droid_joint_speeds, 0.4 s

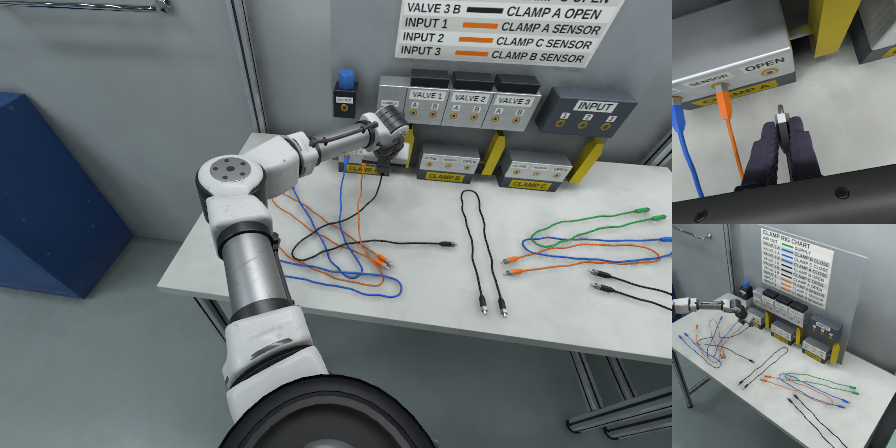R joints -25 93 97 80 -73 -62 -47, 921 -185 78, 48 -13 -87, -25 -97 0, 13. Torso joints 665. Base. Head -4 48. Camera 249 -6 605, 67 -5 -74, -7 -100 0

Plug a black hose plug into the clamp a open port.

[0.10, -0.06, -0.01, -0.23, -0.01, 0.03, 0.09, 1.00, 0.002, 0.000, 0.000, 0.000, 0.00, 0.00]
